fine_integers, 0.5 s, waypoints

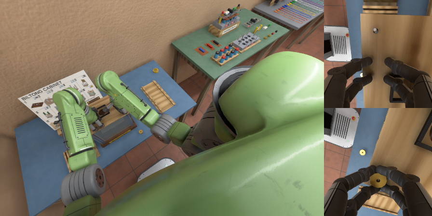R 495 -43 1013, 0 0 -100, 92 39 0, 0, tips 19 -9 146, 18 4 145, -18 11 146, -18 -3 144. L 500 116 1014, 1 0 -100, 100 2 1, 20, tips 18 18 146, 18 -18 146, -18 -18 146, -18 18 147. Base. Camera 84 -36 1676, 40 -26 -88, -56 -83 0
49539,-4308,101308,-17390,-26149,20,0,1862,-906,14619,1842,418,14474,-1842,1061,14603,-1842,-323,14431,49984,11613,101360,21933,22414,87,2009,1848,1834,14634,1842,-1776,14646,-1842,-1775,14649,-1842,1841,14656,0,0,0

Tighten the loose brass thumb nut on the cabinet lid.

49622,-4244,101537,-15161,-27491,32,200,1788,-1272,14630,1842,661,14427,-1842,1248,14580,-1842,-513,14401,49805,11710,101290,21978,22473,47,2719,1772,1774,14651,1842,-2476,14846,-1842,-2669,14956,-1842,2036,14756,-4,5,-1
